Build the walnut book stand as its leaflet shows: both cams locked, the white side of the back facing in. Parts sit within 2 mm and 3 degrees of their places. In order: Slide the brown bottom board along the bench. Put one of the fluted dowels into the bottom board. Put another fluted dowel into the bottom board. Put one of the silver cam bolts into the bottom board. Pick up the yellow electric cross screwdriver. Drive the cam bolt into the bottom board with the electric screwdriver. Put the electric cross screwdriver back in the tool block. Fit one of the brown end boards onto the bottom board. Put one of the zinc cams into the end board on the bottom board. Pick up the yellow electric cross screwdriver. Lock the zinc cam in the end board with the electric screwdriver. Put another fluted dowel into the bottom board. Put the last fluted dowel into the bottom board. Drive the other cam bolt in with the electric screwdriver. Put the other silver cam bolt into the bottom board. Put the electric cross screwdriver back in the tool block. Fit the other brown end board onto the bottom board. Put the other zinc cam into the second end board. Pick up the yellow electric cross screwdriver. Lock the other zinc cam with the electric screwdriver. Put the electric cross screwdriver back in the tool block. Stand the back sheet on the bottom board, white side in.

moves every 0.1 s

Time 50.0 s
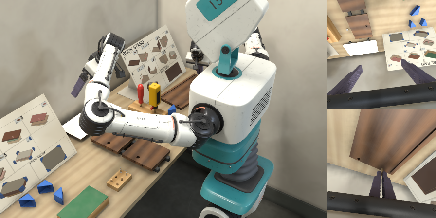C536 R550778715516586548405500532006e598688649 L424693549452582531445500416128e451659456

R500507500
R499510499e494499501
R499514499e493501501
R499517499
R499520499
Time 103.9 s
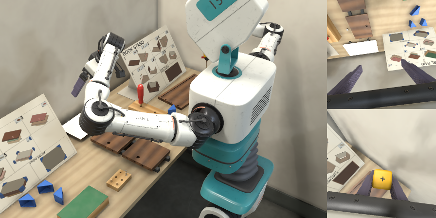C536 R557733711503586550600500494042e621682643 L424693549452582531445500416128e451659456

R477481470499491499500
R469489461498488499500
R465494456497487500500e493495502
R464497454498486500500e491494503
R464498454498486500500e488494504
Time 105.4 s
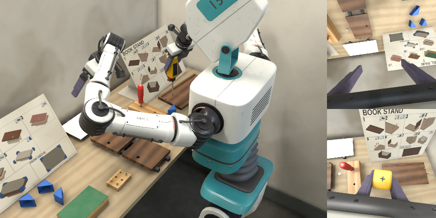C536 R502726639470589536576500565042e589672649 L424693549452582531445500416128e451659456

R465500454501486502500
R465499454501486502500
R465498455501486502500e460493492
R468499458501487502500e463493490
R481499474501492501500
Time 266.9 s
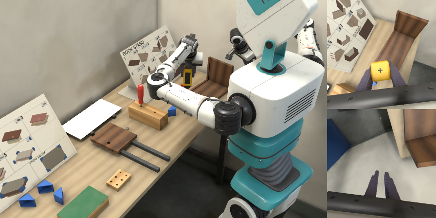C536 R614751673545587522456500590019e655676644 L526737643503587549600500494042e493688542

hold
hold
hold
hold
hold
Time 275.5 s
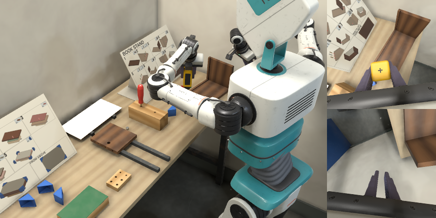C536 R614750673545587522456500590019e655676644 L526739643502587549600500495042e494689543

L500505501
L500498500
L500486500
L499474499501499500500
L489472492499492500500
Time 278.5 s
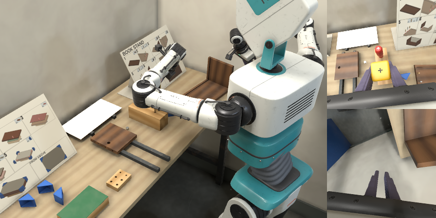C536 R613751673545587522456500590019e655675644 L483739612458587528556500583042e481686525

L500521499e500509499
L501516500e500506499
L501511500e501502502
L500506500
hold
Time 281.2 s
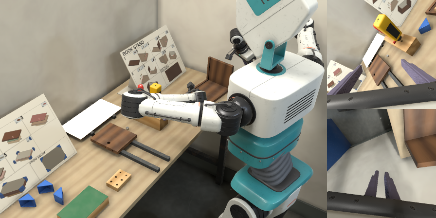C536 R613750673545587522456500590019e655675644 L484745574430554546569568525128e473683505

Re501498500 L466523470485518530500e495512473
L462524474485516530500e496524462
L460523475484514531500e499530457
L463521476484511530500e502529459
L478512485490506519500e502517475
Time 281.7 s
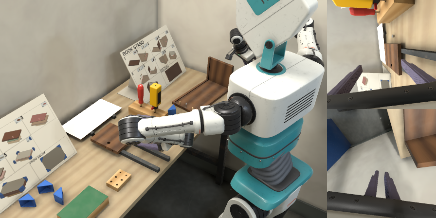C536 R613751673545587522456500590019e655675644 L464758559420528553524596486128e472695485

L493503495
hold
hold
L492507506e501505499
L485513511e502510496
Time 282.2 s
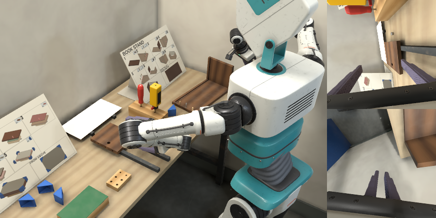C536 R614751673545587522456500590019e655675644 L461760561419526553522597485128e473697483

L485517511e502512495
L488517509501501500500e503513497
L489516508e503512498
L489514508e503511498
L489509509e502507500
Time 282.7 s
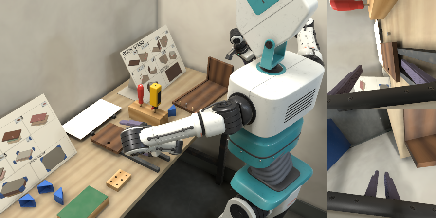C536 R613751673545587522456500590019e655675644 L454768566420525554521597486128e474704482

L488503509e500500501
L486501509
L485501509499500499460
L492502505497500496460
L497503501496500493460
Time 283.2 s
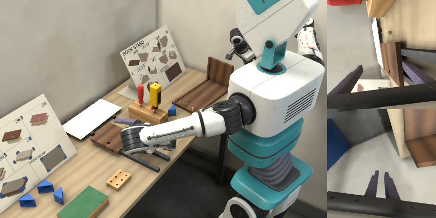C536 R614751673545587522456500590019e655675644 L449769569421531553526595483113e474702482

L500503500497500495460
L500499500499500499460
L500499501500500500460
L500499501500500500460
L500500500500500500460
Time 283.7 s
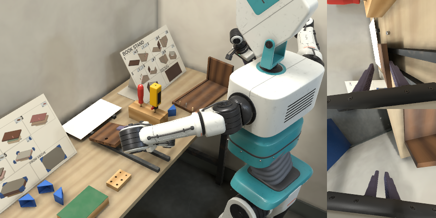C536 R613751673545587522456500590019e655675644 L449769569422535552529594481048e474701481

L500500500500500500460
L500500500500500500460
L500499500500500500460
L500499500500500500460
L500500500500500500469
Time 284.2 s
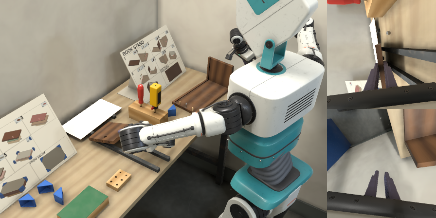C536 R613751673545587522456500590019e655675644 L449769569422534552529594481016e474701481

hold
hold
hold
hold
hold
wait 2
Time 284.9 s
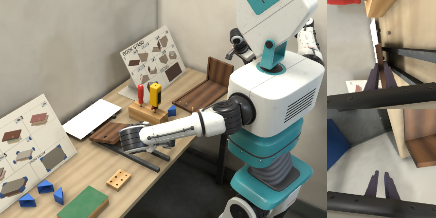C536 R613751673545587522456500590019e655675644 L449769569422533552528594482016e474701481

R501478493500501500536 L500484500
R503457487500501501500 L501467500e497480488
R504448484501501501500e511476493 L501455505503500499500
R504450484501502501500e506471492 L504456512507500499500
R503450485e504467490 L508458524513500496500
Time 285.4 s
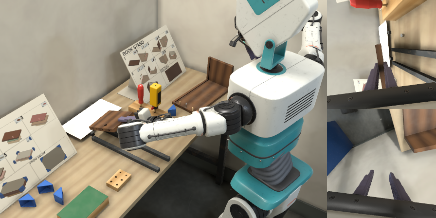C536 R615728666543587522458498591055e660666641 L451751573423534554533594487016e473693476

R504449484500502500500e504466488 L512459534519500493500
R504449484500502500500e502467487 L514459539521501491500
R502450484500503501500e502468485 L514460539520501491500
R499451483500504502500e499464482 L514459538520501490500
R493452481501507503500e494461479 L515460538519502489500
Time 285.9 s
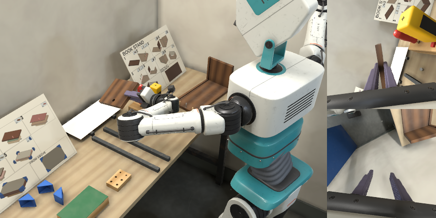C536 R616700657542588521463496593055e662647633 L458729594430526566550584520016e472691484

R483458477503512505500e487465481 L516460538519503489500
R472466475504516508500e481471485 L516461539518503489500
R462477475505520510500e476477489 L517464541516502489500
R455487476506523512500e472481491 L520468542515502490500
R451495477505525512500e471485492 L523476543512502493500
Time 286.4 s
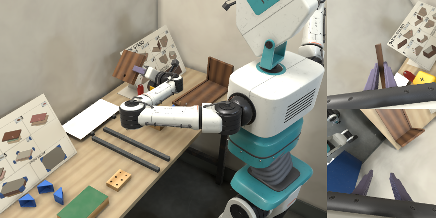C536 R597686643532593516500483599055e651632625 L467710616437518576566563540016e472689499

R450499477504526512500e470487492 L527484543508502496500
R449502477504527512500e470489492 L533491541506502497500
R449502477503527512500e471491491 L539497536506502496500
R449502477502527512500e471496494 L546502525510502493500
R449502478501527512500e471498495 L550506514513504490500
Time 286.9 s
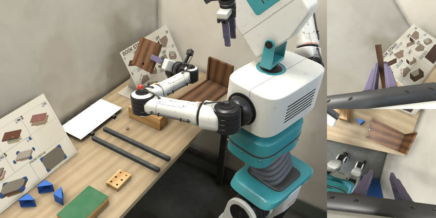C536 R569686630518598508552484584055e634626620 L488709635441513580574549547016e479693522

R448505479499527511500e471498494 L549515504513504489500
R448510482499526510500e470501494 L545524497512504490500
R451519489499524509500e472511503 L542532493510504491500
R456527497499521508500 L539534492509504491500
R465536506499515506500e480521513 L538534491509503492500
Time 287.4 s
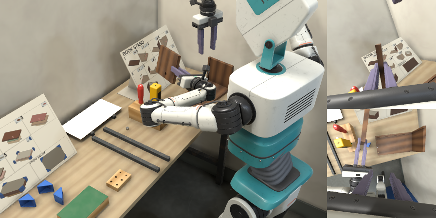C536 R543695623504600502585495553055e617629618 L512724633449506586584524549016e487710528

R474542513499509505500e484526518 L537535490508503492500
R480545518499505503500 L537535491508504492500
R484545520500503502500 L537535491508504492500e521529500
R485545520500503502500 L537535490507504492500e523527501
R486542519 L534532490506503492500e522525500
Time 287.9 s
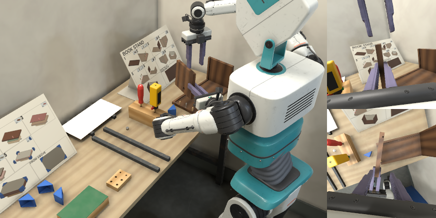C536 R533720632501600499589499545055e608642625 L532743628455501589589503545016e499727529

R492527512500501501500 L521520494504502495500
hold
L500499500
R500499500 L500499500
R500502500
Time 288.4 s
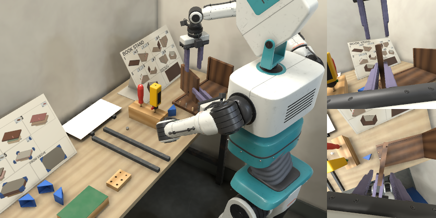C536 R532724635500600500590500544055e606646627 L535747627456501590590500544016e502731528

R501511497
R502521495
R502531495
R501538497e497513505
R501542499
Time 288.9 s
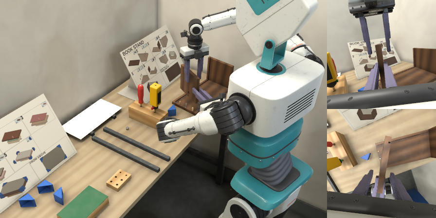C536 R532740633500600500590500544055e605650629 L535747627456501590590500544016e502731529

R501543499e496525510 L500499500502500500500
R500542499
R500540500
R500531500
R500520500
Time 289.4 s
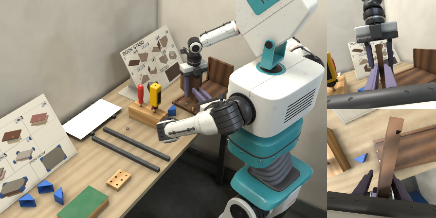C536 R532760633500600500590500544055e602663633 L535747627456500590590499544016e502731529

R500509500
R500503500
hold
R500499500500500500460
R500499500500500500460
R500499500500500500460
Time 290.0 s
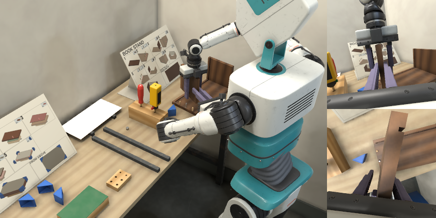C536 R532761633500600500590500545042e601664633 L535747627456500590590499544016e502731528

R500500500500500500460
R500500500500500500479
hold
hold
hold
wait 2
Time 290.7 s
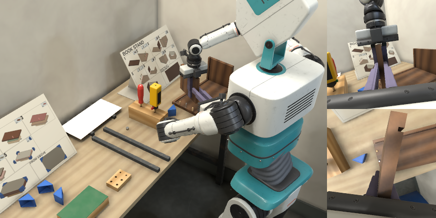C536 R533761633500600500590500545016e601664633 L535747627455500590590499545016e502731529

L500499500500500500524
hold
hold
hold
hold
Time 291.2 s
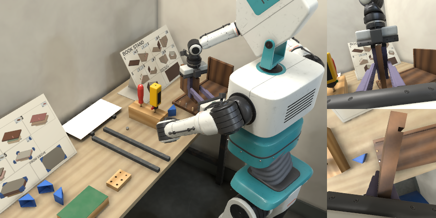C536 R533761632500600499590500544016e601664633 L535746627456500590590499544040e502731529

hold
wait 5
L499501500
hold
hold
hold
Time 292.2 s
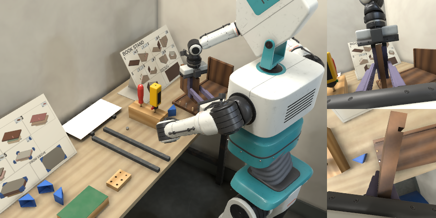C536 R533761632500600499590500545016e601664633 L535747627456500590590499544040e502731528

R492499515 L505500491
R486499528e490511497 L508500483
R491500521e492507497 L505500488
R497500507 L502500496
hold
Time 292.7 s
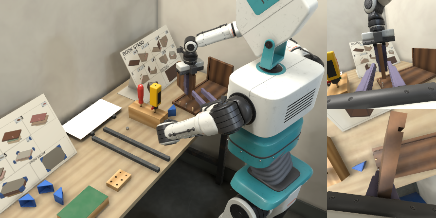C536 R529761640500600499590500544016e598668632 L537747622456500590590499544040e502733527

hold
hold
hold
R500498500
hold
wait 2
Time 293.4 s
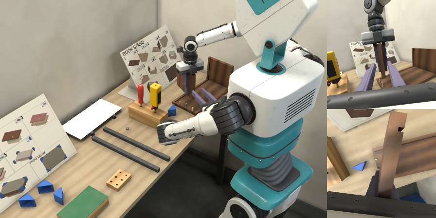C536 R529761640500600499590500545016e598667632 L537747622455500590590499545040e503733527

L485501482495499497493e484495486
L470503464490497493500e470491470
L462504457489497491500e467488462
L461505459488496491500e468485461
L457505465487495491500e469479461
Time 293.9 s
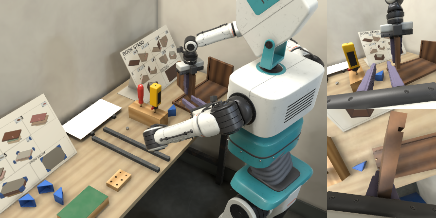C536 R529761640500600499590500545016e598668632 L523748605453520586587496549033e489727512

L453505471486494490500e471474461
L449505477485494489500e474469461
L447505482485494489500e477465464
L447506486485494489500e482464469
L447507489485494489500e487467474
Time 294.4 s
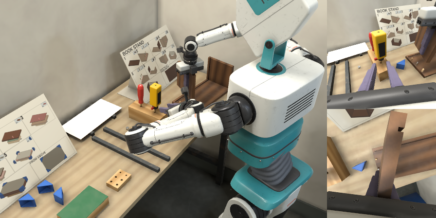C536 R529761640500600499590500544016e598667632 L495751593452551571581493559033e476710491

L447509492485493490500e490471481
L448512496486493490500
L451516502487494490500
L455521508487495491500
L459525514489495493500
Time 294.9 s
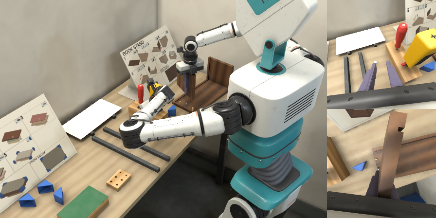C536 R529761640500600500590500545016e598667632 L468759593457576550572496569033e473700488

L462528518490495494500
L464530520490495494500
L467528519491496495500
L480517511495498497500e505502523
Le501498507
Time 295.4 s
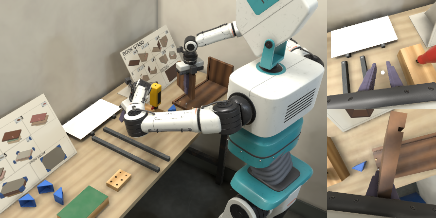C536 R528761641500600499590500545016e598667632 L450773602463587534567499575033e475702505

L500500499
hold
L500501500500501500500
L502501500499509500500
L503501500499516501500
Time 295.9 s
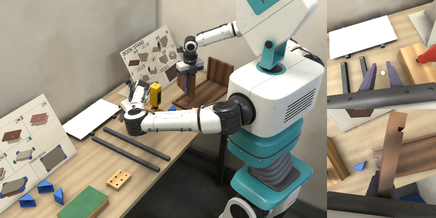C536 R529761640500600499590500545016e598667632 L450773602465587535571500571033e475701504

L503500500500512501500
hold
hold
hold
L501508498500498499500
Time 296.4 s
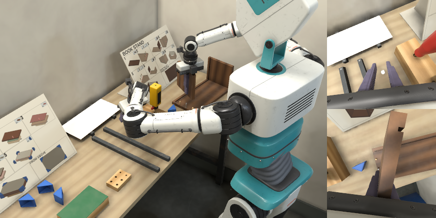C536 R529761640500600499590500544016e598667632 L451773602468586539577500563033e474701502

L503517496500495499500
L503519495500494500500
L503517496500495500500
L502515498
L501513499
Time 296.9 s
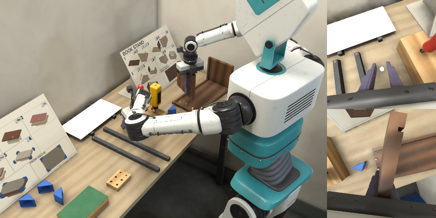C536 R529761640500600499590500544016e598667632 L452783600466587536573500569033e476706502

L500507500
hold
hold
L500499500500500500468
hold
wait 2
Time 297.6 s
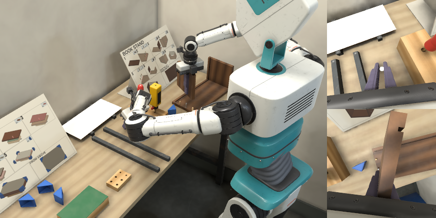C536 R529761640500600499590500545016e598667632 L452784600466587536573500569013e476707503

hold
L500501499
hold
hold
R497506493500489501500 L500489500
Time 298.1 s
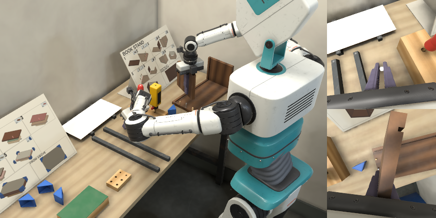C536 R528761640500600500589500546016e598667632 L452783600466587536573500569013e476707503

R494513486501479501500 L500477500e496487498
R493516483502475501500 L500470500
R493514485502477501500 L500473500
R496509491501486500500 L500483500
R498502497500495500500
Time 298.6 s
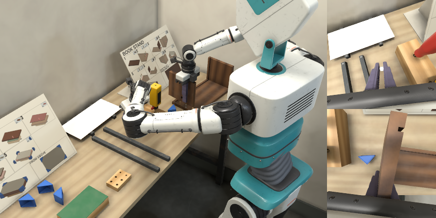C536 R526768633500600501566499575016e595672631 L452771600466587536573500569013e474701501

hold
hold
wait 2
R507502502
R514505504499500500500
R513508504
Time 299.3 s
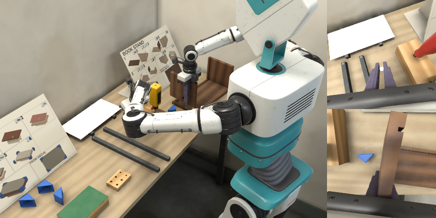C536 R528769634499600500566500575016e598672632 L452771600466587536573500569013e474701501

R507509502
R502508500e498501499
R500507500
R500506500
R500506500
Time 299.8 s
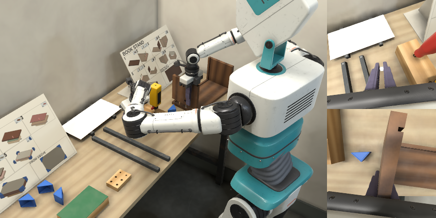C536 R530774634500600500566500575016e598674633 L452771600466587536573500569013e474701501

R500507500
R500507500499500499500
R501509500
R501512499499500499500
R501514499498500498500
